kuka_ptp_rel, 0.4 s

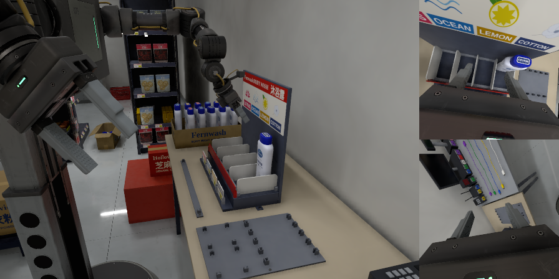R joints 94 117 -72 143 -73 -9 38, 313 -562 475, 63 -14 -77, -75 16 -64, 70. L joints 91 10 -111 93 -69 -33 0, 620 103 294, 54 7 -84, 13 -99 0, 72. Torso joints 915. Base. Camera 416 -879 607, 7 92 -38, 100 -8 -1

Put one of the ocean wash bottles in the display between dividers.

R: PTP_REL {A1 -0.05, A2 -0.18, A3 -0.24, A4 0.32, A5 0.04, A6 -0.43, A7 0.36}
L: PTP_REL {A1 0.84, A2 13.12, A3 -3.69, A4 17.16, A5 0.87, A6 -8.15, A7 2.75}
SET_torso({t1 1.9})
